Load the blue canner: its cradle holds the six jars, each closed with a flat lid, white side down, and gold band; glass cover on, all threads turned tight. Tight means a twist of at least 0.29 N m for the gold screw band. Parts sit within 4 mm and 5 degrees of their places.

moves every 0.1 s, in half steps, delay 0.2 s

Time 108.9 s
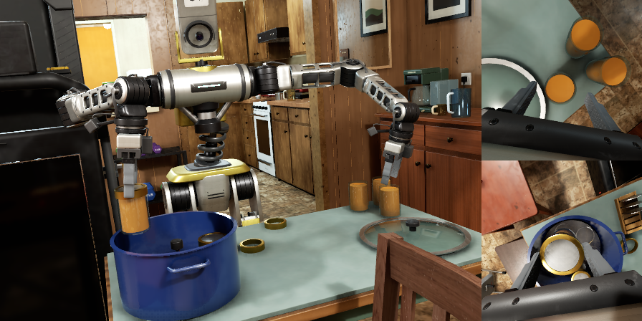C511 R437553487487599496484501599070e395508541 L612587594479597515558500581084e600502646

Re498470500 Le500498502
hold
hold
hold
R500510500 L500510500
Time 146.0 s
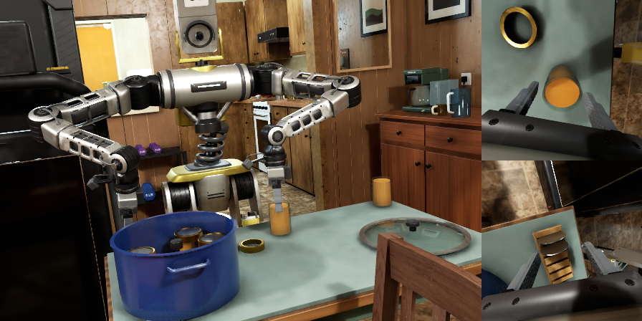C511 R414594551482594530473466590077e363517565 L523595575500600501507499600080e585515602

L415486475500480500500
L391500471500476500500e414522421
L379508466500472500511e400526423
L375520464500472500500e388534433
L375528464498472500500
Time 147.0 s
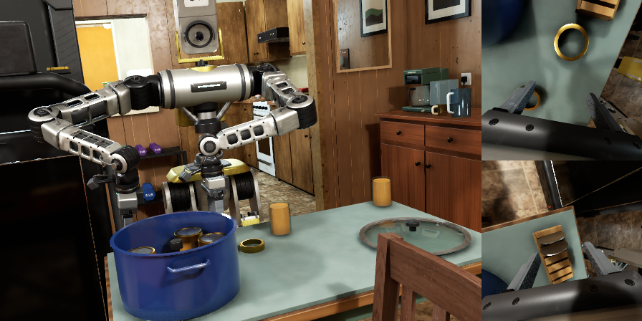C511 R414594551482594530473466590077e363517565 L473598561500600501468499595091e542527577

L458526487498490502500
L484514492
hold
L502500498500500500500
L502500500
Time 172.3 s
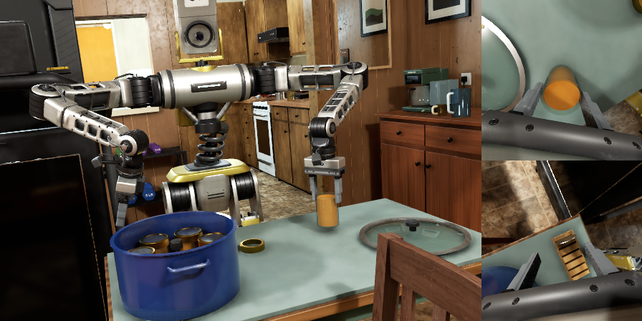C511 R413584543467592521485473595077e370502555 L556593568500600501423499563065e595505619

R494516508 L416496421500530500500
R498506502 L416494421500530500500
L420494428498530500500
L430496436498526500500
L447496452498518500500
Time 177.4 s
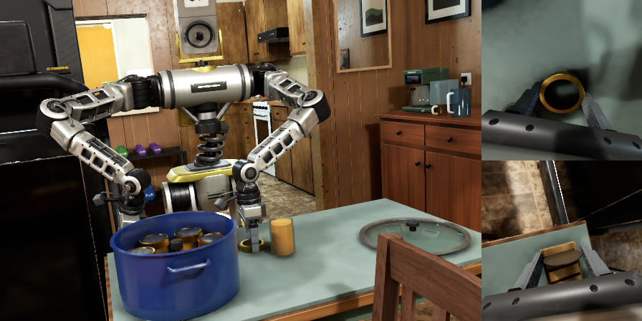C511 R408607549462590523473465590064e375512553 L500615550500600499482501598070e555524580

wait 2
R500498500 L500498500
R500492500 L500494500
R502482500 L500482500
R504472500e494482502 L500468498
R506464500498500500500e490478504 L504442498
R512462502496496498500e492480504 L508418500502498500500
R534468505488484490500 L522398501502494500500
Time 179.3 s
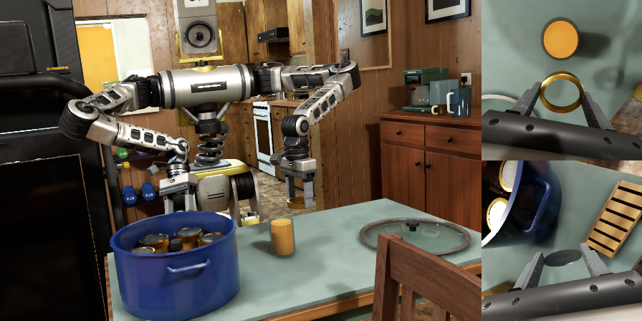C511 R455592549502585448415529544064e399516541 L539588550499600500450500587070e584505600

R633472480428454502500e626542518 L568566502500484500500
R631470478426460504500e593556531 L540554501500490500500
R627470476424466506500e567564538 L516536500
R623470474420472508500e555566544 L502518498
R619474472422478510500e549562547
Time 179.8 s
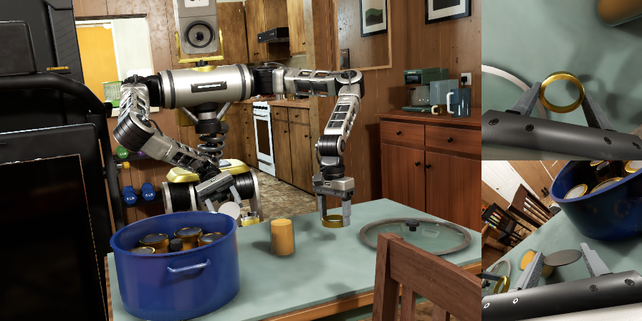C511 R490586543533539414408535481064e432527543 L560604551499600500436499577070e588512606

R603488475432484510500e541558549
R581502478444488508500e535554549
R548516485464492505500e517544541
R522522491484496504500e501534528
R504518494e494520514
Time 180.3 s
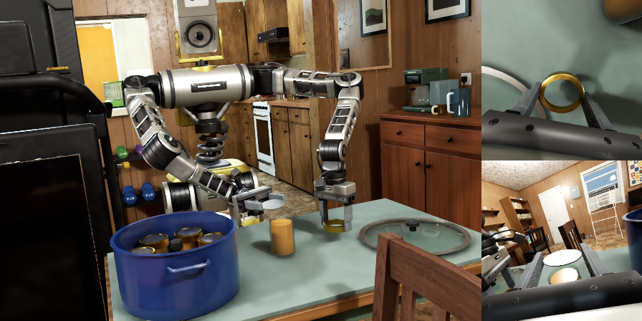C511 R519581537548484414413505450064e445543555 L561606551500600500436500576070e587513606

hold
hold
hold
hold
hold
hold
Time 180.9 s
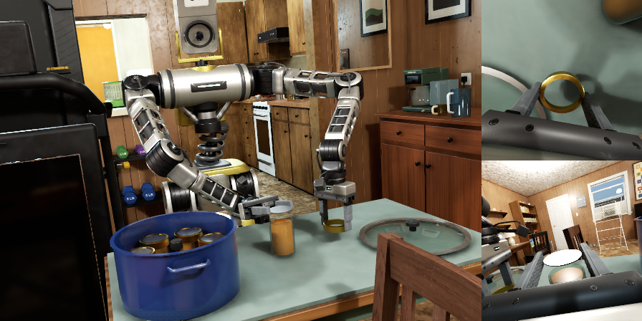C511 R521584536550479416414500449064e445548559 L561606551500600500436500576070e587513606

R500502498
hold
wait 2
R500512502502502504500e494512506
R500526502504502506500e488522514
R500528502e487524518
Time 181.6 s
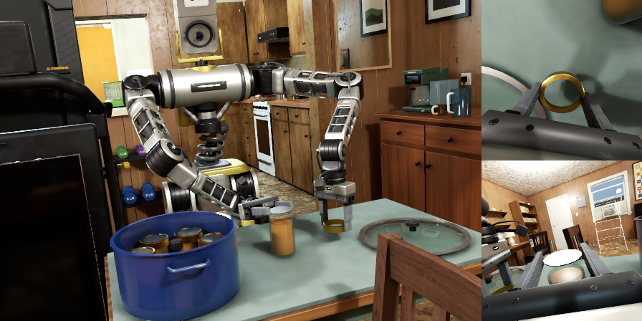C511 R521584536550479416414500449064e445548559 L561606551500600500436500576070e587513606

R500520500502500502500e492516514
R500512500e494508506
R498504500500500500510
R500500500500500500503
R500500500500500500514 L500498500500498500500
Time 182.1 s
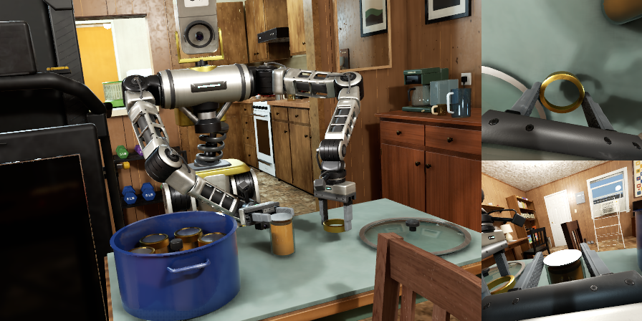C511 R521589536550483415414498450064e443553563 L561606551500600500436500576070e587513606

L496494498500490500500
L492490496498480502500
L482480493498464504500
L474470491500448504500e498486494
R502510500508500504500 L464462487502428506500e496482490
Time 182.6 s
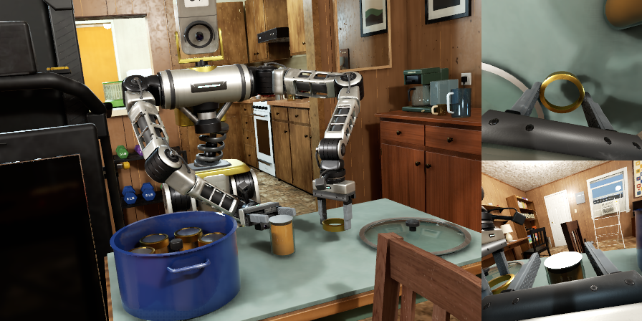C511 R521590536550482415414498450078e442553563 L560605550499600500430500572070e587513606

R502522498518500509500 L458458485502412508500e496482490
R502538496530500515500 L454456485502404510500
R502548494537500521500 L453458483504402510500
R500544496533500519500 L451462482506400512500
R502530498524500513500 L451468482508398512500
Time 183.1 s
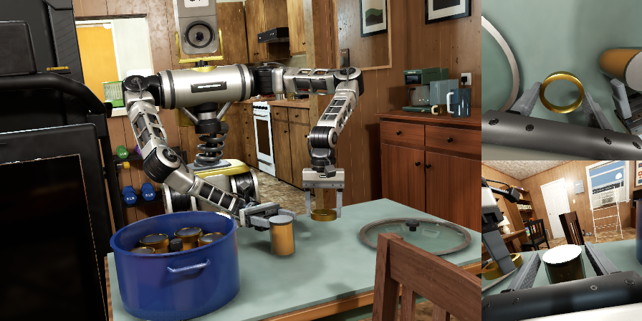C511 R522594536550496414414499449078e441552561 L550595547494600498401494512070e587509604

R502516498514500506500 L452472485510398512500
R500504498506500502482 L453476483512400514500e488494484
L453480483512400514500e487494482
R500500500 L453482483514400514500e485496480
L453486483514404514500
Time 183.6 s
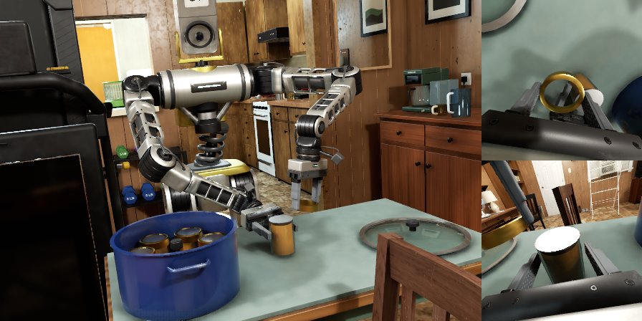C511 R522601535550518415414500449076e439551560 L537587542485599495432487428070e584508600

L457492483516408514500
L462496487516420512500
L470498489512436510500
L478500491508456506500
L486500496506472504500
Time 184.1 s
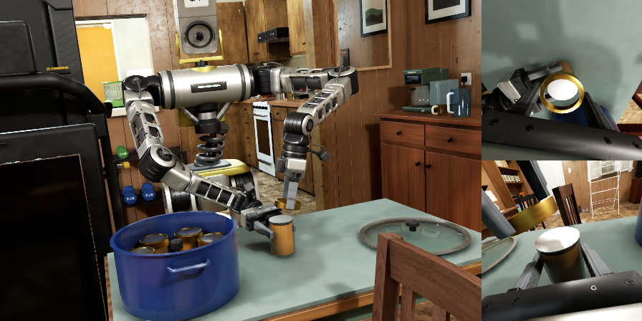C511 R522601535550518415414500449064e439551560 L526584538478597493511495401070e580508596

L494500498
L498500500500496502500
hold
hold
L502508500502500498500
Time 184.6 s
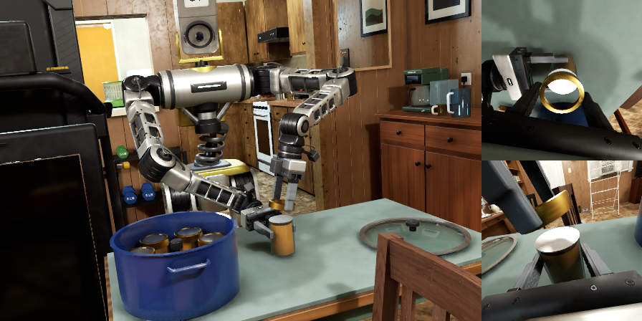C511 R522601535550518415414500449064e439551560 L522584537476597492534500406070e579509594

L502516500
L502520500502502498500
L502518500
L500518498
L500516500
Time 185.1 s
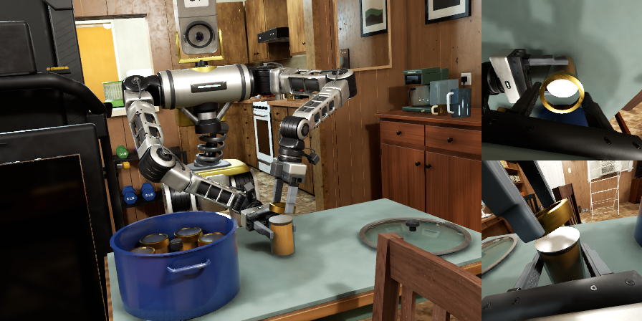C511 R522601535550518415414500449064e439551560 L522586537477597493533501406070e579510594

L500514500
L500512500
L494508498500500498500
L490504496500500494500
L490502496504500484500
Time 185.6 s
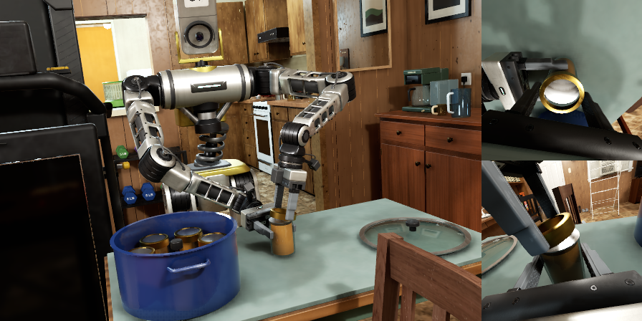C511 R522601535550518415414500449064e439551560 L522590537477597493533501406070e578512593

L496504498509500474500
L500506498509500474500
L500506500509500478500
L502506500506500484500
L502508500502500490500
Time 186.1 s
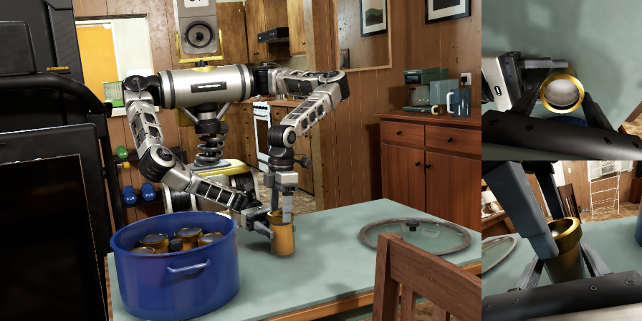C511 R522601535550518415414500449064e439551560 L521592536492600498533500406070e571511587

hold
hold
hold
L500502500500548500500
L500504500500596500500e498494498
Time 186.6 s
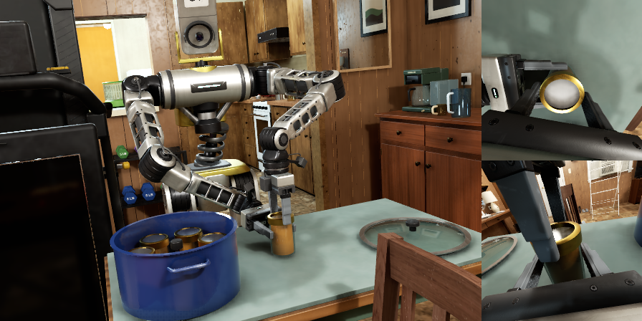C511 R522601535550517415414500449064e439552560 L521593537500600500533500406070e567510584

L500504500500616500500
L502504500500618498500
L502504500500620498500
L502504500500620500500
L502504500500620500500
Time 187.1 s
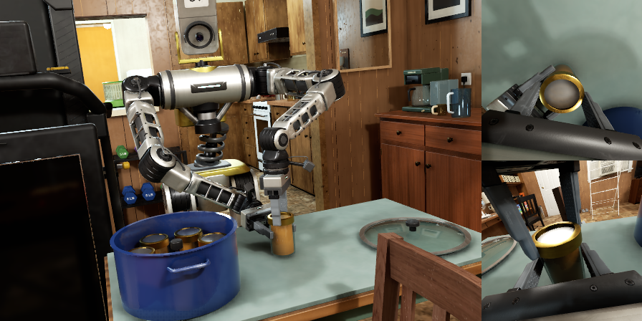C511 R522601535550517415414500449064e439552560 L521593537500600500459500409070e567509584

L502504500500620500500e498494498
L502504500500620498500
L502504500500620498500
L502504500500620500500
R500500500500500500500 L502504500500620500500
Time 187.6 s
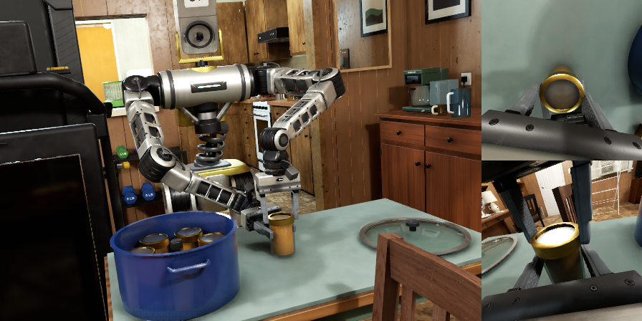C511 R522601535550517415414500450064e439552560 L521593537500600499400500495070e567509584

L502504498500620498500
L502504498500620498500
L502504498500620500500
L502504498500620500500e500496500
L500504498498620500500
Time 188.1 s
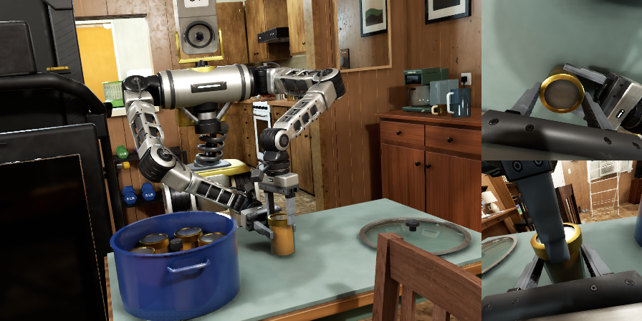C511 R522601535550517415414500450064e439552560 L521594537500600500450500587070e567509584

L500504498500620500500
L500504498500620500500
L500504498500620500500
L500504498500620502500
L500504498500620502500e496496498
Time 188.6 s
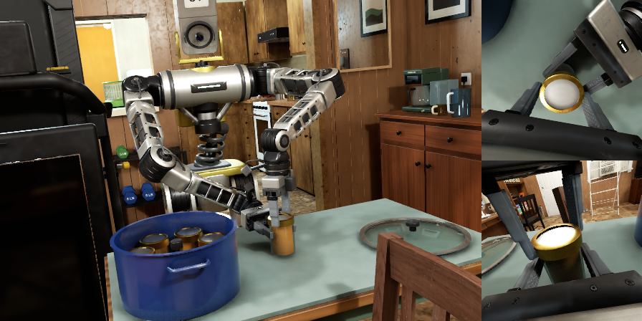C511 R522601535550517415414500450064e439552560 L521594536500600500554500584070e567509584

L500504500500620500500
L500504500500620500500
L500504500500620502500
L500504500500610502500
L500504500500570500500
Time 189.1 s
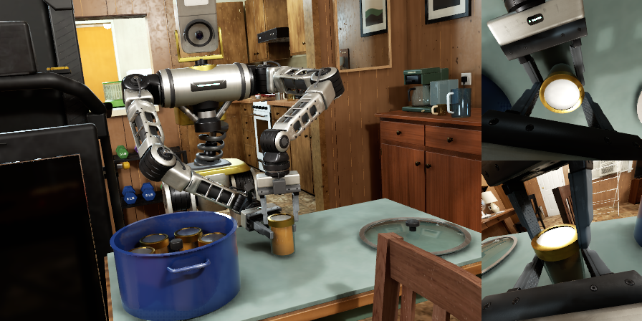C511 R522601535550517415414500450064e439551560 L521594536500600501600500490070e566508583

L500502500500528500510
L500502500500506500509
L500502500500492502500
L500500500500450500500
L500500500500404500500
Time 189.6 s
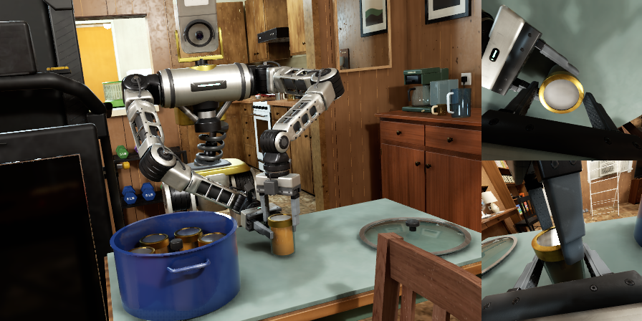C511 R522601535550517415414500450064e439551560 L521595536500600501580500440079e566509583

L500500500500382500500e504496502
L500500500500378500500
L500498500500378500500
L500498500500378500500
L502500500500378500500
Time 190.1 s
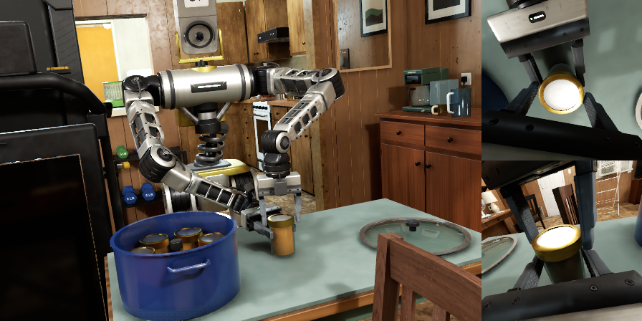C511 R522601535550517415414500450064e439552560 L521595536500600500599500516079e566509584

L502500500500378500500
L500500500500378500500e500496500
L500500502500378500500
L500500500500378500500
L500502502500386500500
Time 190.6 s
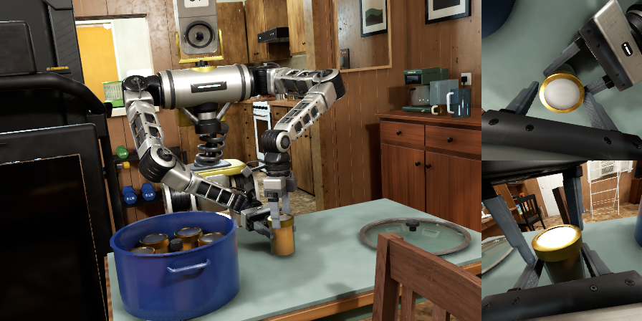C511 R522601535550517415414500450064e439552560 L521595536499600500529500596079e567509584

L500500500500428500500
L500500500500472500476
L500500500
hold
hold
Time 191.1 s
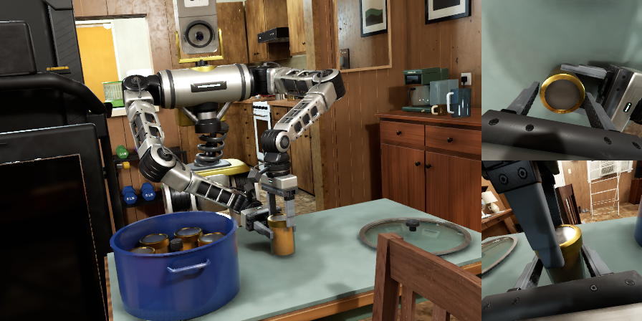C511 R522601535550517415414500450064e439551560 L521594537500600500454500589071e567509584

L500500498500510500500
L500502498500550500500
L500502498498594500500
L500502498498618500500e498494498
L500502498498622500500
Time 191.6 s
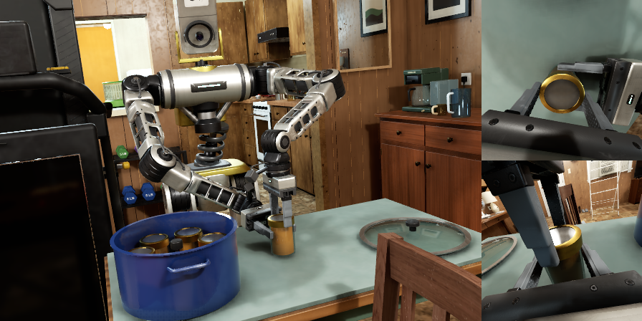C511 R522601535550517415414500450064e439551560 L521595537500600500476500597071e567509584

L500502498500622500500
L500502498500622500500
L500502500500622500500
L500502500500622500500
L500502500500622500500
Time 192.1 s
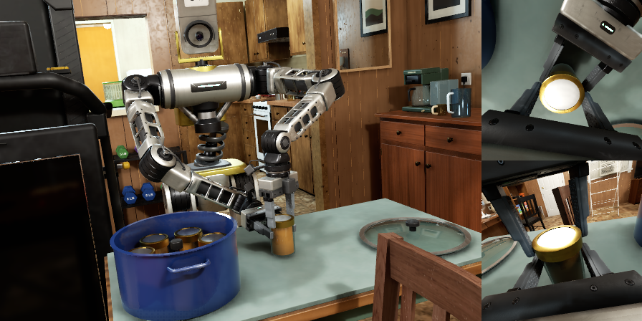C511 R522601535550517415414500450064e439551560 L521595536499600500577500564071e566509584

L500502500500620500500
L500502500500606500500
L500502500500586500500e500494500
L500502502500566500500
L502502502500546500500
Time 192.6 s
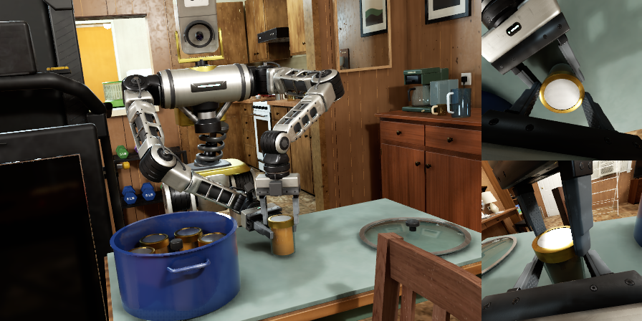C511 R522601535549517414413500450065e439551560 L521595536500600501595500469072e566510584

L502500500500524502500
L502500500500512500500
L502500500500506500500
hold
R500500500500500500500
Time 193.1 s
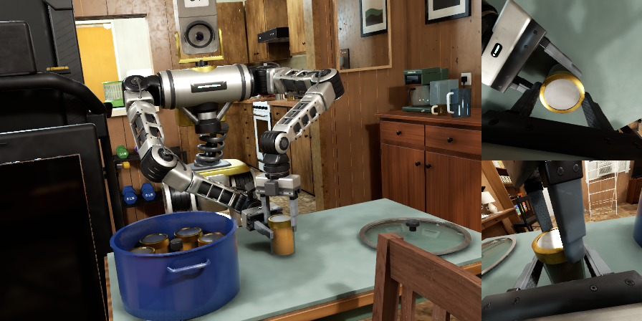C511 R522601535548517414413500451065e440552560 L521595536500600501583500445070e566509583

hold
hold
hold
R500500500500500500500
hold
hold
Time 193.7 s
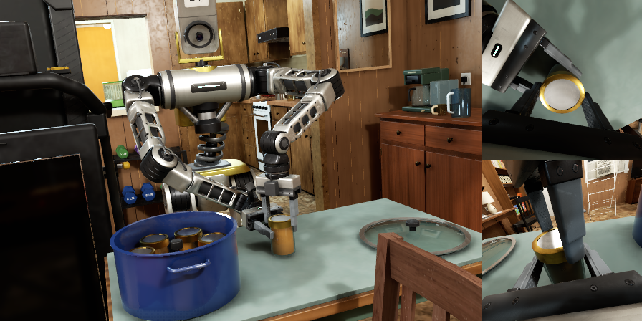C511 R522601535548517414412500452065e440552561 L521595536500600501583501444070e566509583

hold
R500500500500498500520 L500500500500502500514
R498500500500494500500
R498502502500490500500 L500500500500504500500
R500502502500492500500
R500500500 L500498500
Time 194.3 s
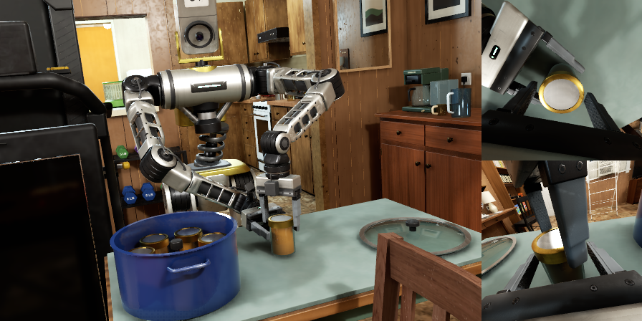C511 R522601535549517415413500450085e439552560 L521595536500600501582501443084e566509583

L500484500
L500470502
L504458510502492504500
L509458526508480510500
L521472549515460518500
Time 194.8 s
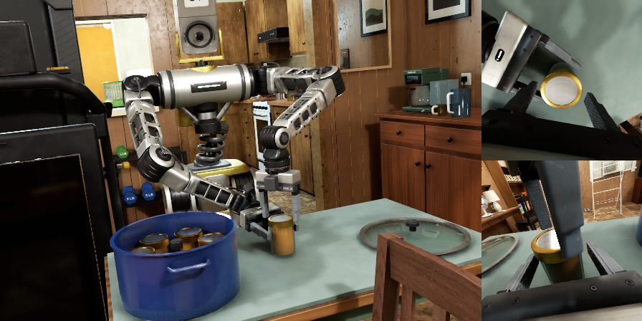C511 R522601535551517416415500448085e438551559 L521591537500600501582501442084e567507584

L528494567523442527500
L532510573527428531500
L534514567529420531500
L534512553529416529500e554516574
R500500500502500500500 L537510537529416527500
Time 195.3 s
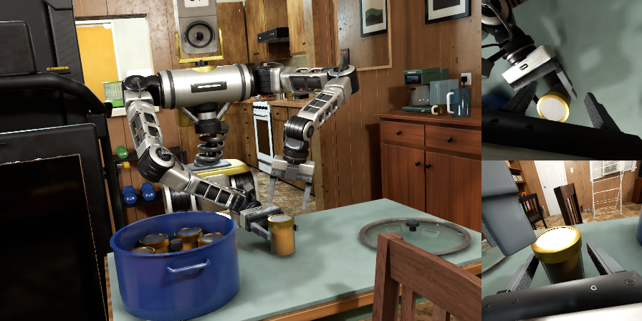C511 R522601535552517416415500448085e438551559 L528587552475596512596526489084e581507596

R500498500508500504500 L541508523527416525500
R502496498518500511500 L546508511527414525478
R500494498535500521500 L554506498525412525500
R498490498549500529500 L562506488525412523500
R498488502559500536500 L573508478523414523500
